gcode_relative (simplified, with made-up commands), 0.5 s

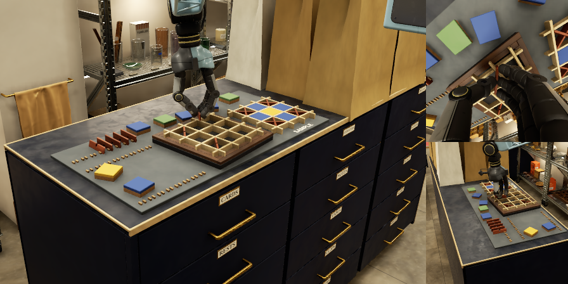R 724 49 83, -16 -3 -99, -62 -78 12, 0, tips 0 -12 175, 30 11 178, 0 10 178, -30 9 178. Base. Camera -117 997 574, 58 -70 -42, -76 -65 2

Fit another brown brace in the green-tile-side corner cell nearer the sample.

G91 G1 X-11.7 Y-28.7 Z-6.0 A0.7 B0.4 C-3.2 S0.0
